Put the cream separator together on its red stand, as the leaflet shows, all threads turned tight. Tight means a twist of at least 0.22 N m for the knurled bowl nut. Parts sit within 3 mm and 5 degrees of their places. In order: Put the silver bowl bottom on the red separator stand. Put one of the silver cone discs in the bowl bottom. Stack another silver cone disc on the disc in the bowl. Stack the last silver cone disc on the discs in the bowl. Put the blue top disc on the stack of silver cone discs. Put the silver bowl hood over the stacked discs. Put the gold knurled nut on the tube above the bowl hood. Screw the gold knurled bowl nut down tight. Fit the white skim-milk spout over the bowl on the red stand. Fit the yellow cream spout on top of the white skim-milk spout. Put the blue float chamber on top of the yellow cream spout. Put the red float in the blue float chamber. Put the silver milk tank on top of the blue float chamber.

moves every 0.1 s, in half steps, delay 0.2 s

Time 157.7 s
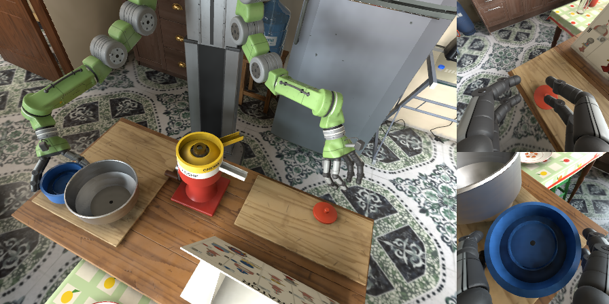C549 R373691375531571436410501457126t518414639i518586639m482586640r482415639e398628476 L601664364534571438413500451039t518528647i518472647m482472646r482528646e542633470

R500498502
hold
Rt500503502i500496502m500496502r500502501
Rt500509506i500491506m500491506r500507505
Rt500512507i500488507m500488507r500511507
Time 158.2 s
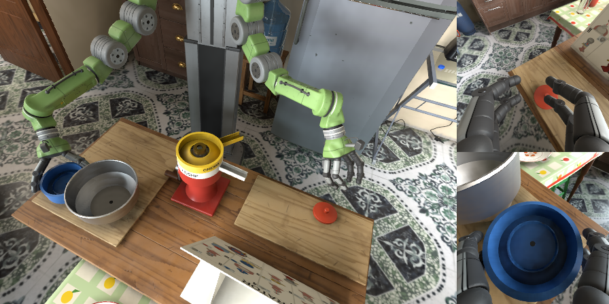C549 R373691375530571436410500457126t518414639i518586639m482586640r482415639e398628475 L601664364534571438413500451039t518528647i518472647m482472646r482528646e542633470

Rt500511505i500488505m500488505r500511506
Rt500502500i500499500m500494502r500512503
Rt500495497m500501499r500505501
Rt500502500i500490504m500488504r500507503
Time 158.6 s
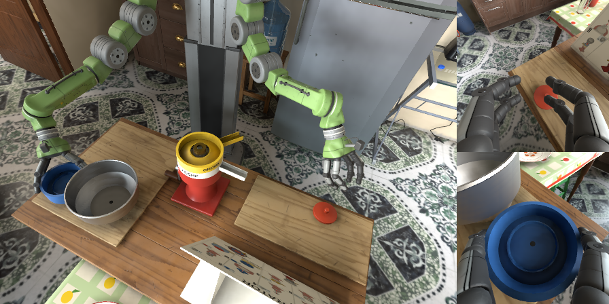C549 R373691374530571436410500457126t518423645i518577645m482575646r482424645e398628475 L601664364534571438413500451039t518528647i518472647m482472646r482528646e542633470

Rt500510503i500478507m500476506r500519506
Rt500517506i500469508m500467507r500530507
Rt500516505i500474506m500470506r500531507
Ri500477506
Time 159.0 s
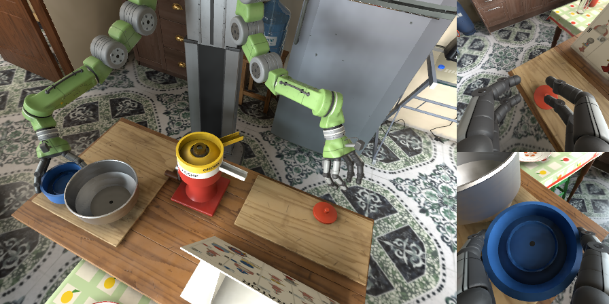C549 R373691374530571436410500457126t518423644i518574646m482571647r482425645e398628475 L601664364534571438413500451039t518528647i518472647m482472646r482528646e542633470

Rr500531507
Rt500516505
Rr500531507
R498496502
R491484506
R481466510
R476446511498498500500
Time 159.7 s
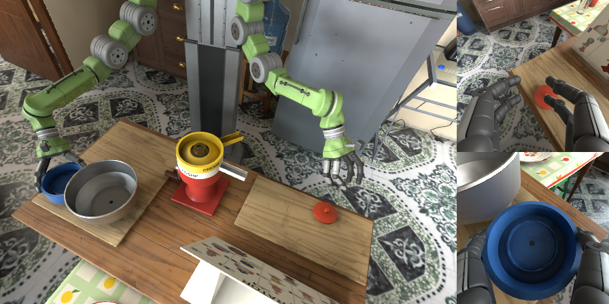C549 R373691375530571437410500457126t519424644i518572646m482571647r482426646e398628475 L601664364534571438413500451039t518528647i518472647m482472646r482528646e542633470

R474432515
R481412520500496500500
R496396523
R520394523500494498500
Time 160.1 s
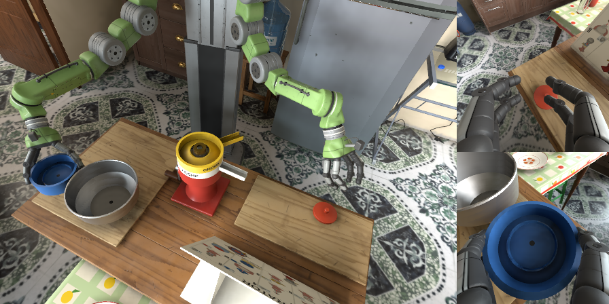C549 R368679377530571436410499456126t519424644i518572646m482571647r482426646e397626477 L601664364534571438413500451039t518528647i518472647m482472646r482528646e542633470

R547400522500494498500
R569412520500494500500
R585424517500494500500
R596434515500494498500
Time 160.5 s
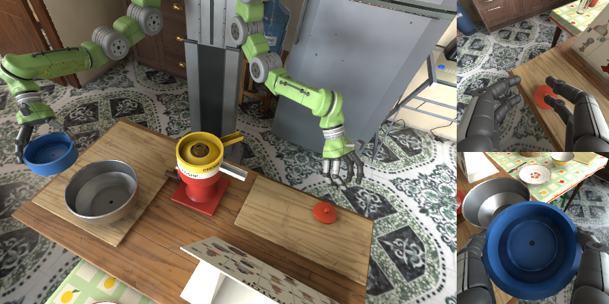C549 R374658382533571437411500454126t519424644i518572646m482571647r482426646e399623481 L601664364534571438413500451039t518528647i518472647m482472646r482528646e542633470

R602442513502494498500e544502518
R604450511502494498500e543504514
R606456511500494498500e541504515
R610462510500494498500
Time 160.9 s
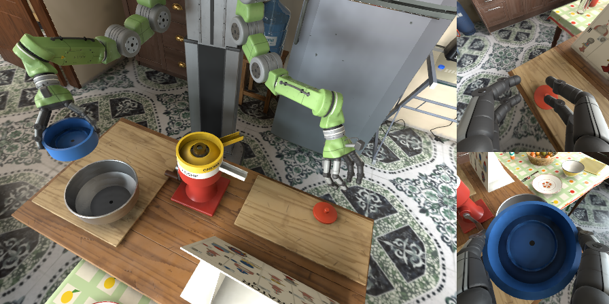C549 R394645384534571439413500451126t519424644i518572646m482571647r482426646e409623486 L601664364534571438413500451039t518528647i518472647m482472646r482528646e542633470

R612464510500494498500
R612468510500494500500
R612470510500494500500
R612474510500494498500i500478506m500472505
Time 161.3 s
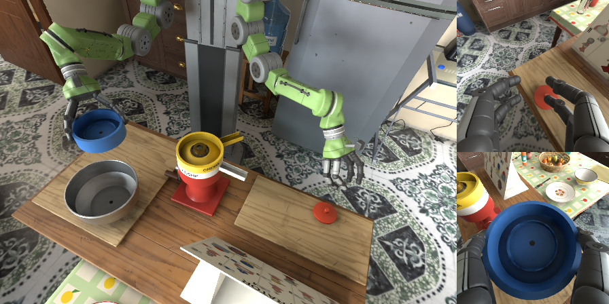C549 R417637386537571440415500448126t519424644i518572646m482571647r482426646e418623490 L601664364534571438413500451039t518528647i518472647m482472646r482528646e542632470

R612478510500494498500
R610480510500494498500
R607482508500494498500
R591486509500494498500
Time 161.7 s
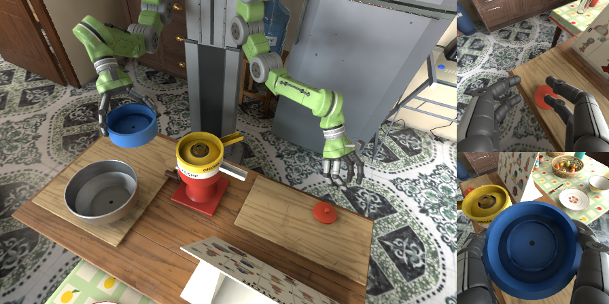C549 R441632388539571441417499445126t519424645i518573646m482571647r482426646e426623492 L601664364534571438413500451039t518528647i518472647m482472646r482528646e542632470

R571490509
R538496507500498500500
R513498504
hold
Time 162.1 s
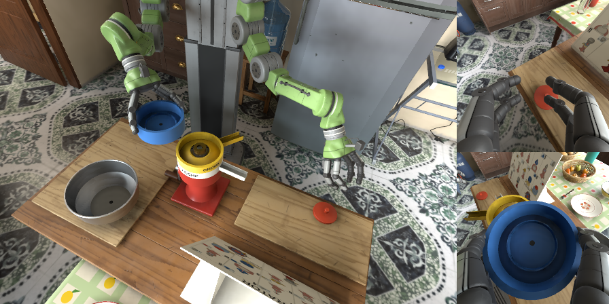C549 R459630389541571442418500442126t519424645i518573646m482571647r482426646e432622493 L601665364534571438413500451039t518528647i518472647m482472646r482528646e542632470

hold
hold
R499498504
R514498497e504504491
R542498484e514500477
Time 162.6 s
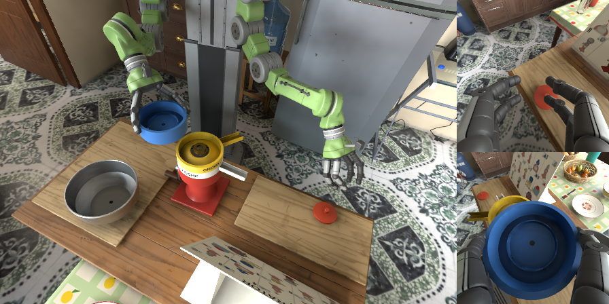C549 R459630389541571443418500442126t519424645i518573646m482571647r482426646e432622493 L601664364534571438413500451039t518528647i518472647m482472646r482528646e542632470

R568498471e524494463
R581494465500500502500
R585500464
R585504464
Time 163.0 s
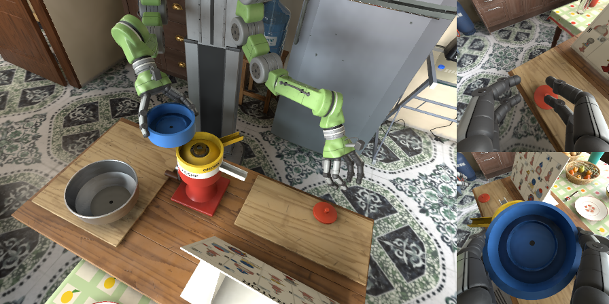C549 R465630386541571443418500442126t519424645i518573646m482571647r482426646e435622489 L601664364534571438413500451039t518528647i518472647m482472646r482528646e542633469

R566516473t500517505i500479505r500532506
R534526487
R510532498
R498528502
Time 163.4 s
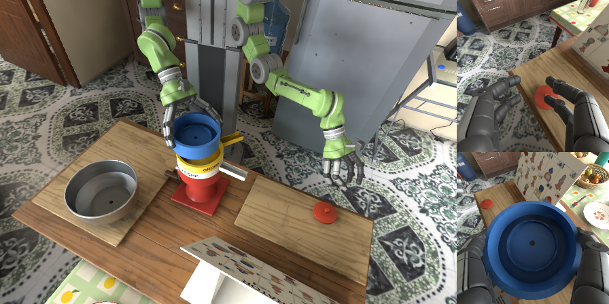C549 R485632377540572443418500442126t519424645i518573646m482571647r482426646e442619481 L601665364534571438413500451039t518528647i518472647m482472646r482528646e542633469

R497518505
hold
R500500502
hold
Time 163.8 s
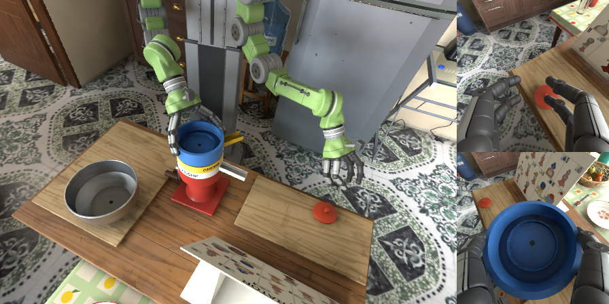C549 R486638377540572443418500442126t519424645i518573646m482571647r482427646e442622482 L601664364534571438413500451039t518528647i518472647m482472646r482528646e542633470

R498498502
hold
hold
R496498503
hold
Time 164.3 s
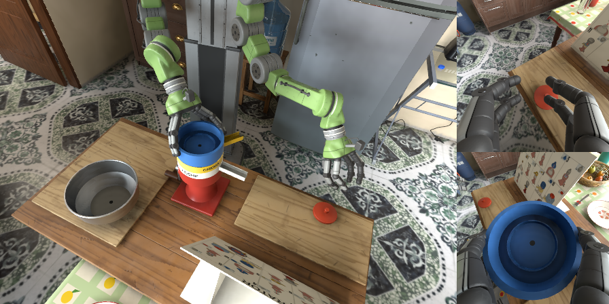C549 R486638377540572443418500442126t519424645i518573646m482571647r482427646e442622482 L601665364534571438413500451039t518528647i518472647m482472646r482528646e542633469

R496498503
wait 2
Rt500512504i500484505m500479505r500523506 L481524487500504500500
Rt500504501i500495502m500493502r500508502 L462550472502508500500
Rt500499500i500501500m500501500r500499500 L455560468502508502500
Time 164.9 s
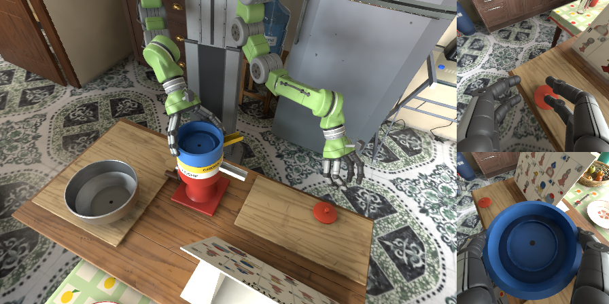C549 R486638377540572443418500442126t519424645i518573646m482571647r482427646e442622482 L601665364534571438413500451039t518528647i518472647m482472646r482528646e542633469

R498498502t500499500m500501500r500499500 L462552470500508502500
Rt500499500i500501501m500501500r500499500 L477532484
R499494506t500499500i500501501m500502500r500499500
R492474514t500496498i500504498m500505498r500496498
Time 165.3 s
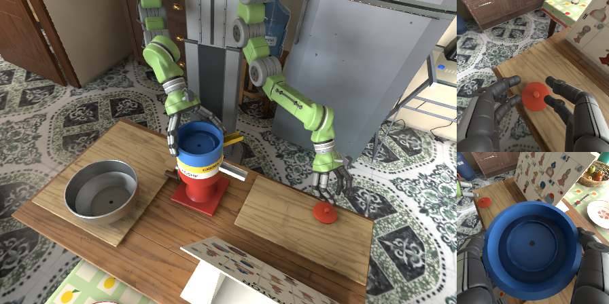C549 R486638377540572443418500442126t519422644i518576645m482573646r482424645e442622482 L593676358530572438410500456039t518528647i518472647m482472646r482528646e541635467

R486454521t500492495i500509494m500511494r500491494
R472442526502502500500m500510493
R458442528504506499500t500496497m500507495
R434456527504510497500 L498498500
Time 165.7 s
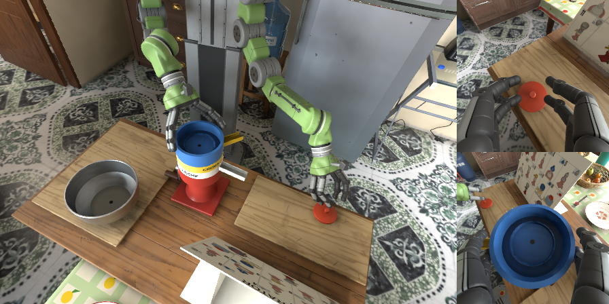C549 R485633379540571443418499442126t519417642i518580643m482579644r482420643e441621483 L592678357530572437410499457039t518528647i518472647m482472646r482528646e541636467

R407478524503514495500
R393502518505514493500t500501501
R388518511505514495500
R389532504503514495500
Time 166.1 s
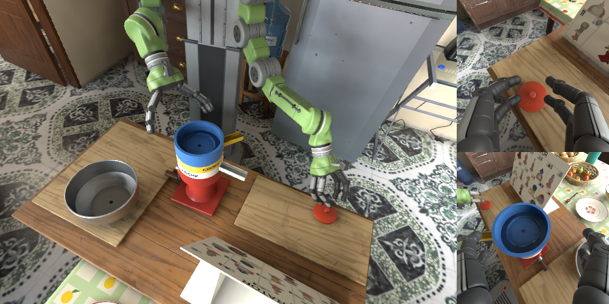C549 R471624384538572441415502448126t519413638i518586639m482585639r482414639e437618487 L592678357529572437410499457039t518528647i518472647m482472646r482528646e541636466

R392538500503516495500
R396542497503516495500
R397544493503516495500
R398546488503514493500
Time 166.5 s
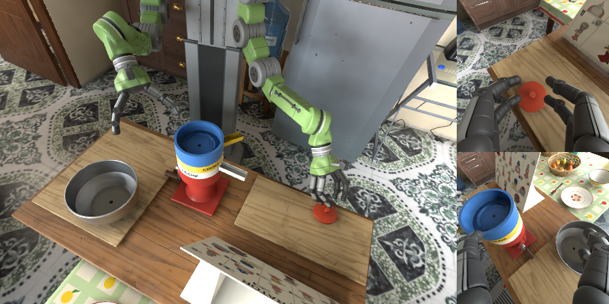C549 R448630385535572440410508457126t519414639i518586639m482585639r482414639e430621491 L592678357530572437410499457039t518528647i518472647m482472646r482528646e541636466

R398548487503514493500
R401550484501516496500
R403552480501516496500
R404552475501516496500
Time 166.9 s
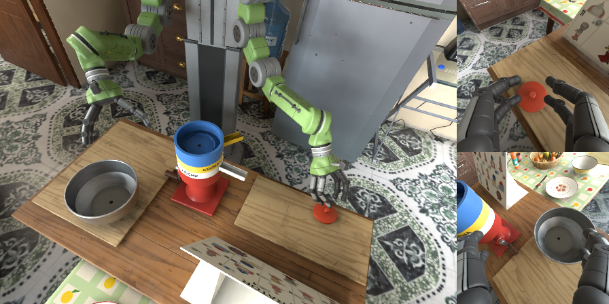C549 R426640382532572438407513467126t519414640i518586639m482586639r482414639e424623491 L592678357530572437410499457039t518528647i518472647m482472646r482528646e541636466

R405552471501516496500
R408552466501516494500
R412552464501514494500
R426544465501512496500
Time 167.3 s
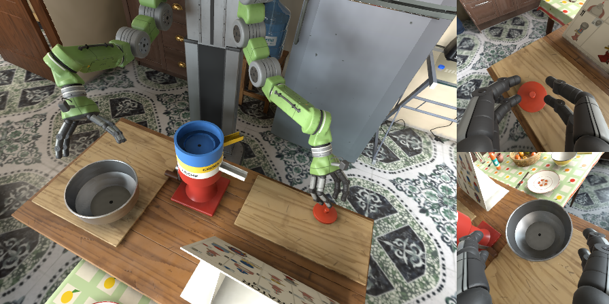C549 R406651376528572436404517478126t519414640i518586639m482586639r482414639e417624486 L592678357530572437410499457039t518528647i518472647m482472646r482528646e541636466

R445532469500510498500
R470516483500508500500
hold
R502498502
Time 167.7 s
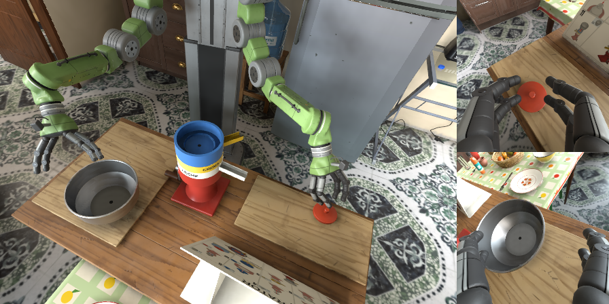C549 R390661368526571435403522486126t519414640i518586639m482586639r482414639e409623478 L592678357530572437410500457039t518528647i518472647m482472646r482528646e541636466

hold
hold
hold
R502500500
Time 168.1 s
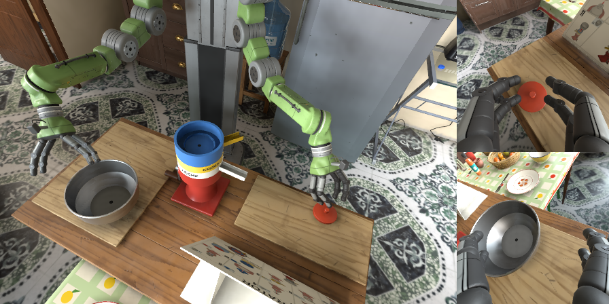C549 R388662368524571434403521488126t519414640i518586639m482586639r482414639e409623478 L592677357530572437410499457039t518528647i518472647m482472646r482528646e541636467

hold
R502498502
hold
hold
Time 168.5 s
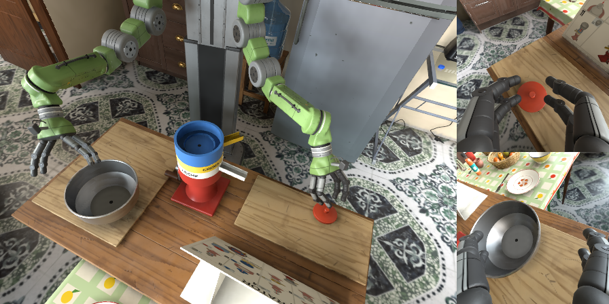C549 R389662367524571434403521488126t519414640i518586639m482586639r482414639e409623477 L592678357530572437410499457039t518528647i518472647m482472646r482528646e541636466

hold
Rt500506504i500493504m500495503r500505503 L502514498500500498500
Rt500512507i500488508m500490507r500511507 L505528493
Rt500512506i500487507m500489507r500511507 L506536491
Rt500510503i500487504m500489504r500511504 L506536491502500500500
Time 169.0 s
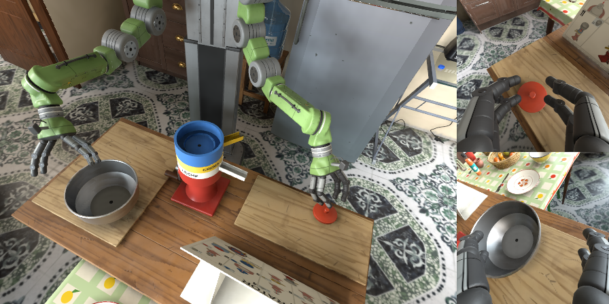C549 R389662367524571434403521488126t519416641i518585640m482585640r482415640e409623477 L592679356530572437410500457039t518528647i518472647m482472646r482528646e541636466

Rt500506501i500486501m500487502r500512502 L507534493
Ri500488500m500489500r500511500 L505528493
Rt500502500i500489500m500488500r500512500 L502516498
Rt500504500i500489500m500488500r500512500
